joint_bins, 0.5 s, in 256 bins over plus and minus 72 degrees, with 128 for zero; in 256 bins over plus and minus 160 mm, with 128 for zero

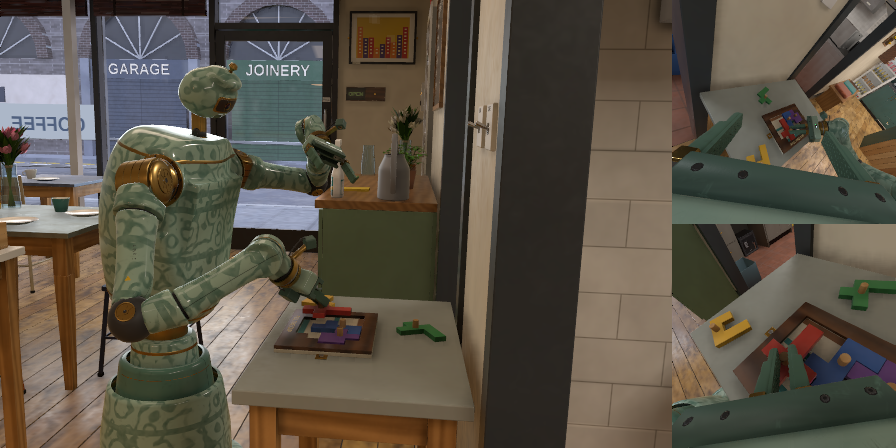R joints 22 35 -15 125 -141 82 -46, 480 -138 63, 40 68 -61, 86 -51 0, 12. L joints 79 56 -31 140 107 -84 -104, 447 125 338, 55 -67 -50, -59 -73 34, 110. Torso joints 228. Base. Camera 835 -1454 466, -23 96 -16, 97 24 2

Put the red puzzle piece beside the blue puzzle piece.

127 128 128 127 128 127 127 0 128 128 128 128 128 128 128 255 128 128 128 128
